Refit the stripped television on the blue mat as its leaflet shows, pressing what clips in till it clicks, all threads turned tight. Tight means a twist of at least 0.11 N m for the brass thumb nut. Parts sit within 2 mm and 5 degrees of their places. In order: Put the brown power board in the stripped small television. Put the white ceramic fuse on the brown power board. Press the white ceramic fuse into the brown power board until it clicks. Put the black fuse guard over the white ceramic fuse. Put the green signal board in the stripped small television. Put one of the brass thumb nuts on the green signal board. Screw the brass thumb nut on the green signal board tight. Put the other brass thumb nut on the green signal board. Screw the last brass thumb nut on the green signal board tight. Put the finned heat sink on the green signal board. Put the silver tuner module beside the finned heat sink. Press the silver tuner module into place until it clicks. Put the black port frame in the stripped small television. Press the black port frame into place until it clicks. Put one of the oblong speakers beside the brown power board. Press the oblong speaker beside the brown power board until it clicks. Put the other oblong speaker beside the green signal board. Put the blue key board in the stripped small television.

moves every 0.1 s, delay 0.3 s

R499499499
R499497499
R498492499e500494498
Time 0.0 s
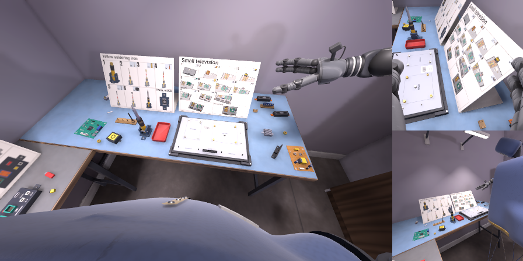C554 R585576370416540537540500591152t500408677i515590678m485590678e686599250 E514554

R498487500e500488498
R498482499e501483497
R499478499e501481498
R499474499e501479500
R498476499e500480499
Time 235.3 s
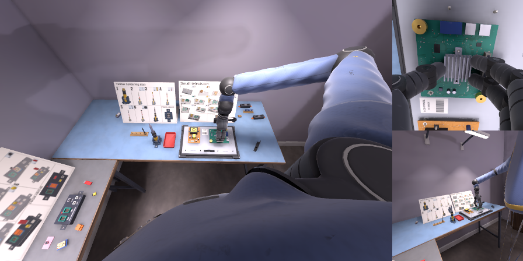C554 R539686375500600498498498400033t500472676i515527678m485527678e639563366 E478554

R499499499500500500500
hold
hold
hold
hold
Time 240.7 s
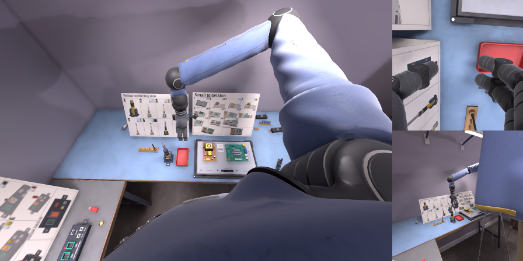C554 R482668367500600498498498400056t500460677i515538678m485538678e579544394 E478554

R478483499508491505500
R470487501515486511500
R466495503521481517500
R468499506523479518500e518520498
R472500507522478517500e530527495
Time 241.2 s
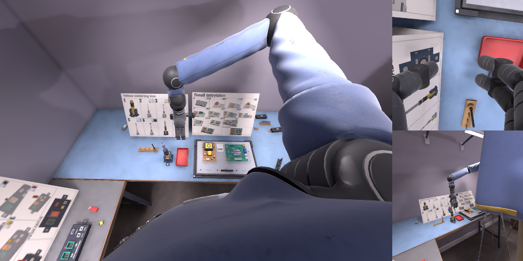C554 R477665367496600503505503400056t500460677i515538678m485538678e575542394 E478554

R471500508519476514500e532521494
R467500509515473508500e523516494
R461498509513471503500e512514498
R454499503513470499500e490510502
R447498498514471496500e468504507
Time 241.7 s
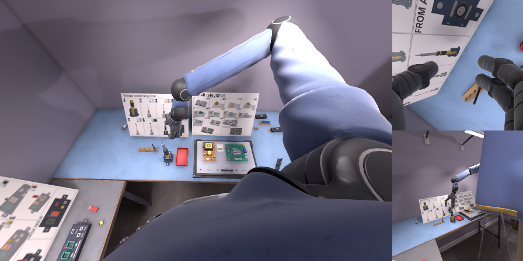C554 R458664372462587531536545418056t500460677i515539678m485539678e581550394 E478554

R444497494518474496500e453501507
R444497492521476496500e445499506
R446498494524477495500e442499503
R447494500526478494500e441494500
R449496506526478493500e445491498
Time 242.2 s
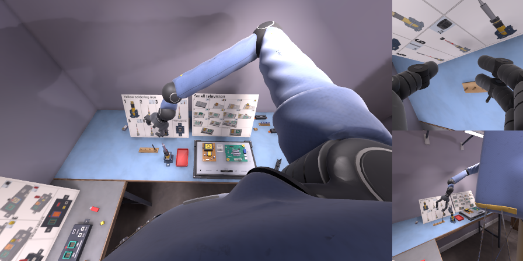C554 R432665374449581530572559463056t500460677i515539678m485539678e566553396 E478554

R450495512526477491500
R451493515526477488500
R451492515524478485500
R449490514522480483500
R448491511518481480500e431469475
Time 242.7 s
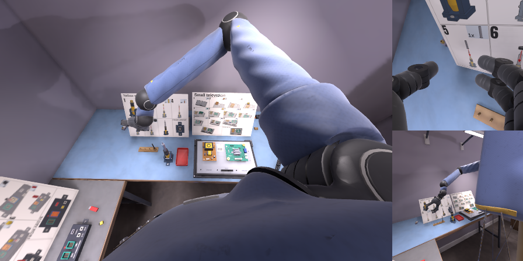C554 R403661377444571542583550526056t500460677i515539678m485539678e534546396 E478554

R449493509509483473500e434481473
R454495508501486468500e443511477
R465500506495490470500e451520478
R473504506491492473500e444513471
R479506507490493476500
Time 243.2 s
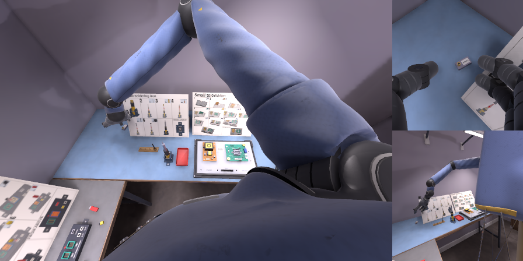C554 R375658385454575546573503568056t500460677i515539678m485539678e498532385 E478554

R485511507488495480500
R491515509486496483500e450512464
R499519514485497486500e456518466
R506522518485499490500e468531474
R513526518486501493500
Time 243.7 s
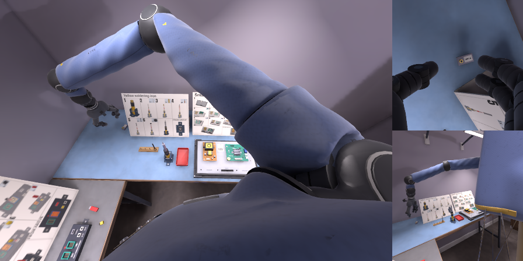C554 R362662389490596527556483581056t500460677i515539678m485539678e472539370 E478554

R514525515488501496500
R511524511492500498500
R508525506496499498500
R504516501499499499500
hold
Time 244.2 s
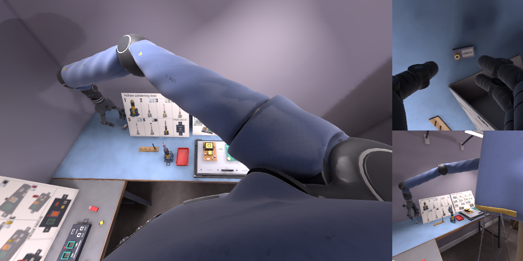C554 R366675397507600498552498585056t500460677i515539678m485539678e456553357 E478554

R503499499
hold
R502500499
R502504500500499500500
R503510500500498500500
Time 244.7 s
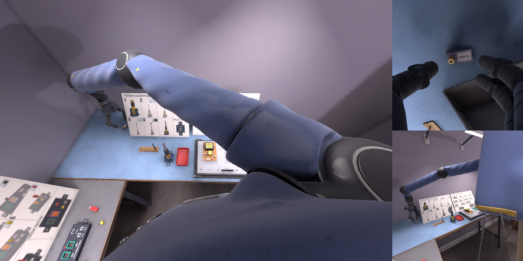C554 R368683399509599494551500586056t500460677i515539678m485539678e453560354 E478554

R502513499
R502513498
R502511498
R502509499
R502504499
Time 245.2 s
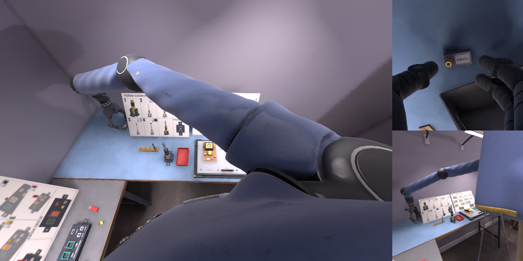C554 R368687400509599494549501587056t500460677i515539678m485539678e452563353 E478554

R502500499
hold
hold
hold
hold
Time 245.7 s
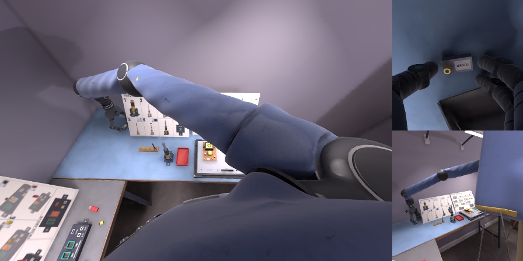C554 R368692400509599494549500587056t500460677i515539678m485539678e451567351 E478554

R503498498
hold
hold
R502499498
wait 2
R502500498
R502503498
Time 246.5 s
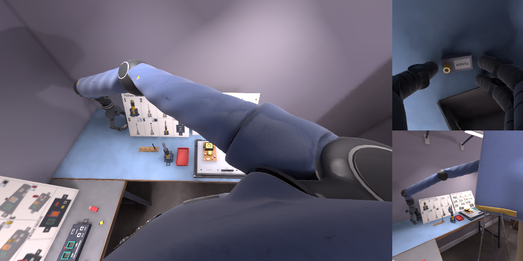C554 R369692400509599495549500587056t500460677i515539678m485539678e452566352 E478554

R501504499
R501504499
R502498498
hold
hold
hold
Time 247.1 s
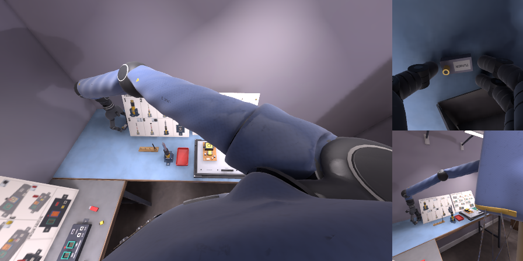C554 R369693400509599495550500587056t500460677i515538677m485539678e451568351 E478554

hold
hold
R501498498500499500500t500508500i500493500m500492500
Rt500512500i500488500m500488500
R502498498t500512500i500488500m500488500
Rt500504499i500497499m500497499
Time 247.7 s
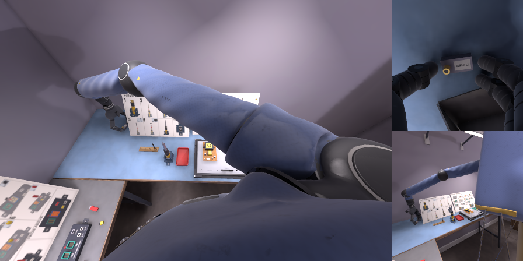C554 R369693400509599495549500587056t500460677i515539678m485538678e452567352 E478554

Rt500513495i500490497m500492497
R502499498t500523491i500482494m500486495
Rt500525490i500478493m500483494
Ri500476492
R502495498t500521492i500472491m500492498
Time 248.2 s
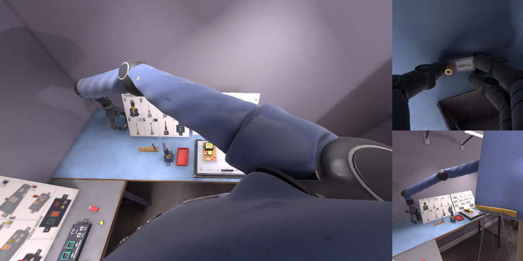C554 R369692400509599495549500587035t500471676i515532678m485524676e452567352 E478554

R502492498t500517494i500472492m500498500
R501488499t500515495i500476494m500501502
R501485498t500513496i500478494m500504502
R501481498500501499500t500510497i500480495m500505502
R500478498500502499500t500508498i500482496m500506502
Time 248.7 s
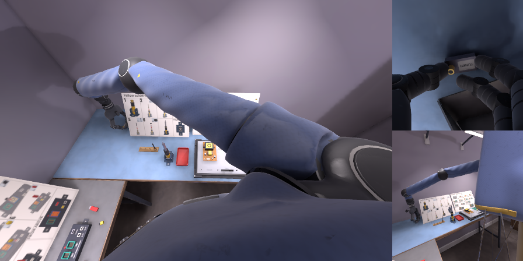C554 R369690400509599495549500587023t500476674i515534678m485509672e453565353 E478554

R498474495501502500500t500506498i500484496m500506502
R497472493503502501500t500506499i500485497m500505502
R494472490507501502500t500505499i500486497
R489473485510500503500i500485496m500502501
R488472481513500506500i500488497m500502500
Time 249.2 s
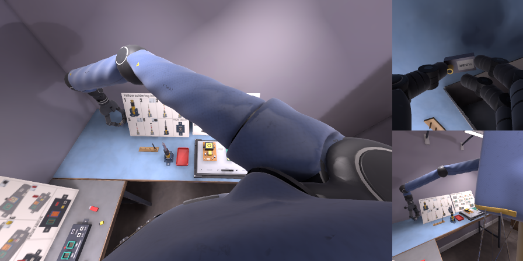C554 R368679398509600496551499586028t500475676i515533678m485517675e454557355 E478554

R489472480514500507500t500505498i500489497m500503500
R494481487509500505500i500490497
Ri500488497m500502501
Rt500508498i500487497m500499500
Rt500511497i500485496m500496499
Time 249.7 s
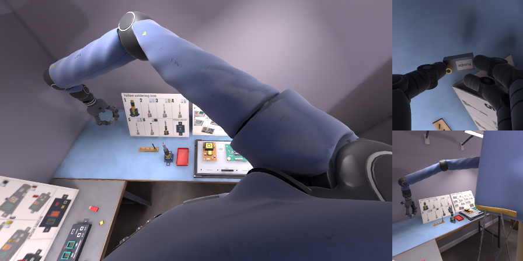C554 R361664391500598518552485584031t500473676i515531678m485520676e461540362 E478554

Ri500485496
Rt500512496i500484495m500496499
Rt500510497i500485496m500499500
R500498498t500509497i500487496
Rt500508498i500487497m500502501
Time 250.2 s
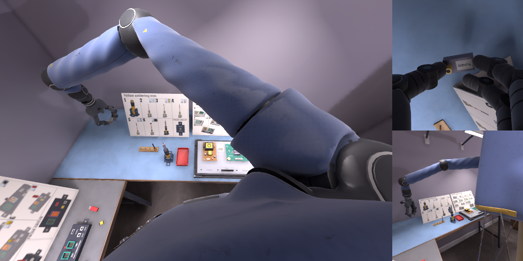C554 R361664390499598518552485584029t500473676i515531678m485518675e462538362 E478554

Ri500488497
Rt500507498m500502501
hold
R501495499t500506498i500489497m500502500
R502489498500502500500
R505483498500504500500i500488497
R510479498500505501500t500507498i500487497
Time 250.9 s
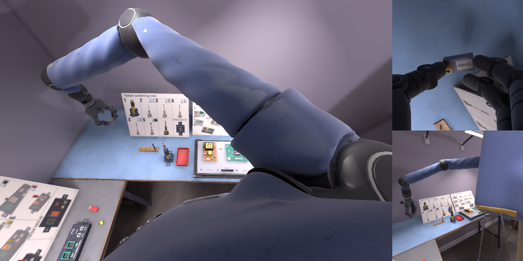C554 R361664390499598518552485584030t500473676i515531678m485519676e462538362 E478554

R521477496500509502500t500509498i500486497m500498500
R534478493499514502500i500486496
R547481493499519503500
R556488491499523503500t500508498i500488497e546481526
R559494490499526504500t500507498i500489497m500502500e547487525
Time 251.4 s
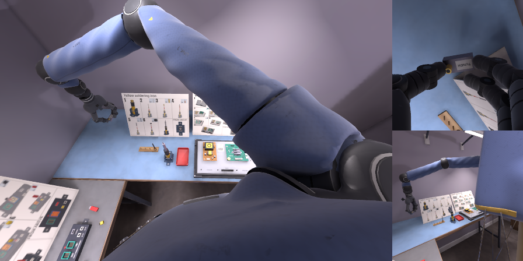C554 R366655389499598519560486579031t500472676i515531678m485520676e469532367 E478554

R557497489499528504500t500505498i500490497e549505527
R556500490498530504500t500504499i500491498m500504501e551516527
R556500491498532504500i500490498m500502501
R556500490498533504500t500507498i500488497m500499500
R555500489499534504500t500508498
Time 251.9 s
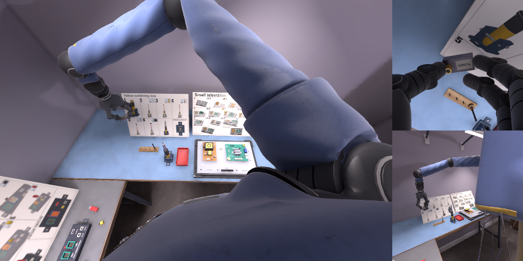C554 R395650384499598518589493544031t500472677i515531678m485520676e495525382 E478554

R554499489499535504500
R554500490499536504500
R553500490499537504500t500507498i500490497m500501500
R552500490499537504500t500506498e548508508
R552500491499537504500e546507505
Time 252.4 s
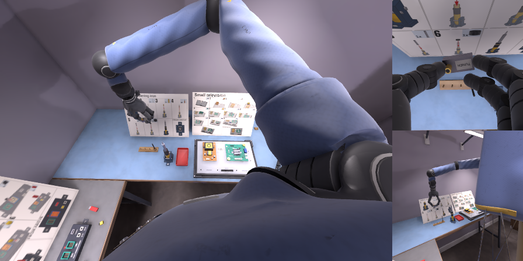C554 R426650379499599517598504482031t500472677i515530678m485520676e524531392 E478554

R551500490499538504500i500489497e549507504
R551500490499538504500t500507498i500488497m500499500e549508502
R551499491499538504500t500508498e548507499
R551499490499538504500e552506498
R550499490499537504500e550505495
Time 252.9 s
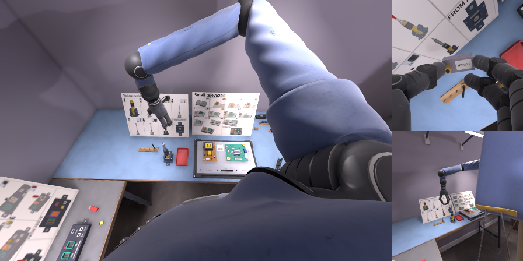C554 R455650374500599515562512422032t500472677i515530678m485521676e551534396 E478554

R550499491499537504500
R551500491499537503500
R552499490499537503500t500507498
R551499490500536503500i500489497m500501500
R552499490500536503500e557503481
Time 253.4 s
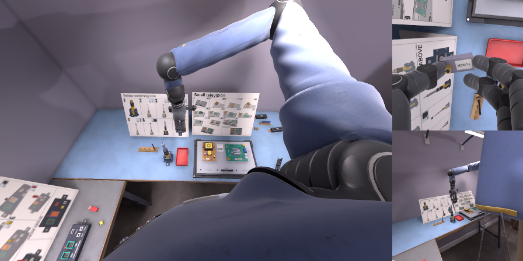C554 R483650369500599514493514401031t500472677i515530678m485520676e579537394 E478554

R553499490500536503500e561503477
R554499490500535503500e565506472
R554499489499534503500e565507467
R553499489499531503500e563508462
R548501491500527502500
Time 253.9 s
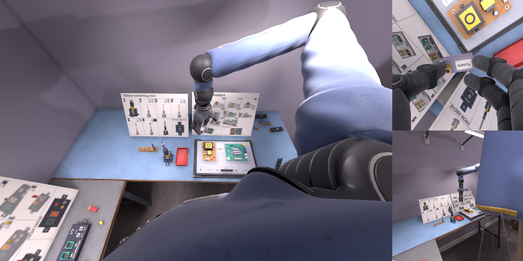C554 R512650364501599513429510430031t500472677i515530678m485521676e609539384 E478554

R545504493500525501500e556517458
R542511494500522501500e552524458
R540518493500520501500
R536524491500520501500
R529536491501519501500
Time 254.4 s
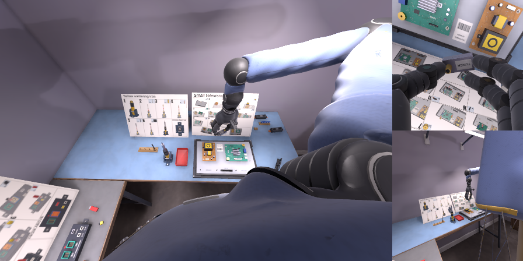C554 R541651360501599511402504480031t500472677i515530678m485521676e642544364 E478554

R520541494501517501500t500508498i500488497m500499500
R511537497500513501500e511511487
R504530498501508501500e506508493
R500522498e503507496
R499515498
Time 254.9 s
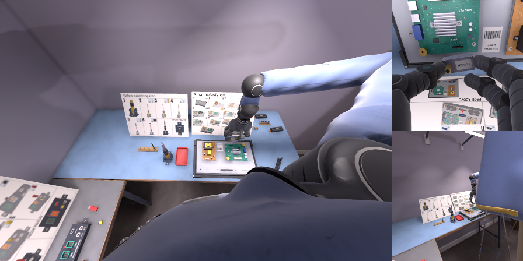C554 R558668357503599510402501517031t500472677i515530678m485521676e658555348 E478554

Rt500507498i500489497
hold
hold
hold
hold
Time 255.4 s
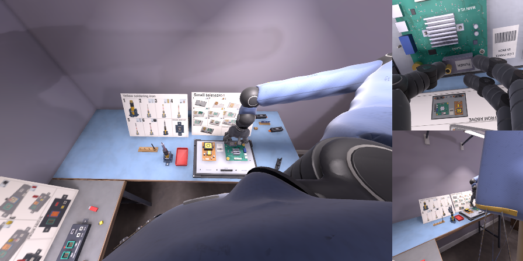C554 R560680357503599510403500524031t500472677i515530678m485520676e658559348 E478554

hold
R498499499
hold
R498499499
hold
hold
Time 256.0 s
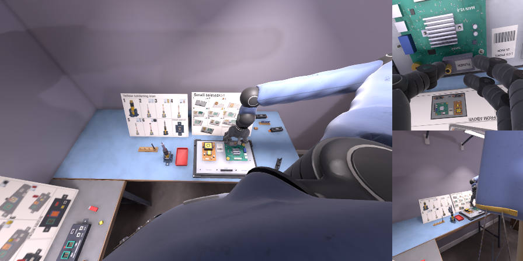C554 R560680357502599511403500524031t500472677i515530678m485520676e658559348 E478554

R500500498500503497500
R501501497501506494500
R499500498501504495500
R499499499
Rt500506498m500501500
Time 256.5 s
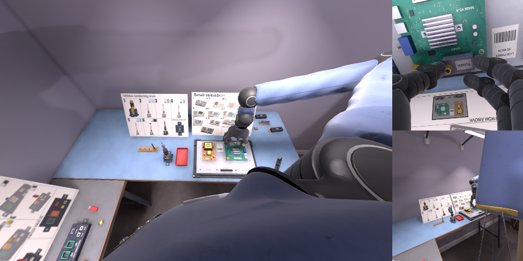C554 R560681357506599510404502527031t500472677i515530678m485520676e656559350 E478554

hold
hold
Rt500507498i500488497
Rt500509498i500487497m500498500
R498500498i500487496
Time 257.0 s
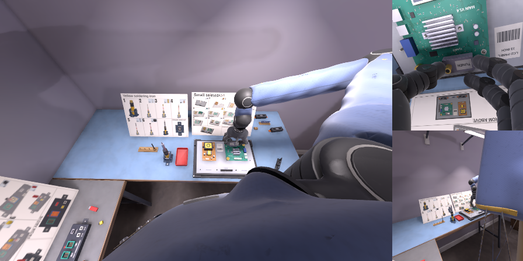C554 R560681356509599511405505530032t500472677i515530678m485521676e652560354 E478554

R499502498
R499503499t500508498i500488497
R499503499t500507498i500490497m500501500
R499504499t500506498m500502500
R499506499i500491498m500503500
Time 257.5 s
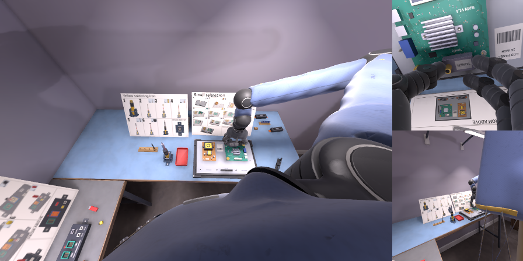C554 R560682356509599511405505530030t500472677i515530678m485519676e652560355 E478554

R499507499t500507498i500490498m500501500
R499498499t500511497i500488497m500498499
Rt500515496i500485497m500494499
hold
Ri500484496m500497499
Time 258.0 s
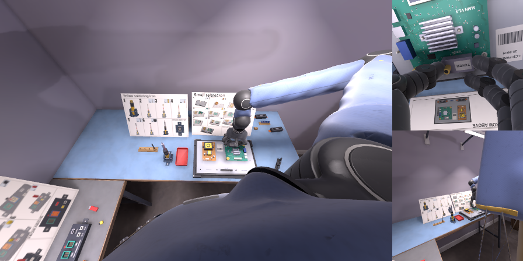C554 R560683356509599511405506529032t500471676i515529677m485521676e652561355 E478554

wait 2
R498498499t500511497i500486496
R498497499t500505499i500494499
R498496499t500499500i500501500
R499495499t500498500i500502500m500502500
R499492499t500497500i500503500m500504501
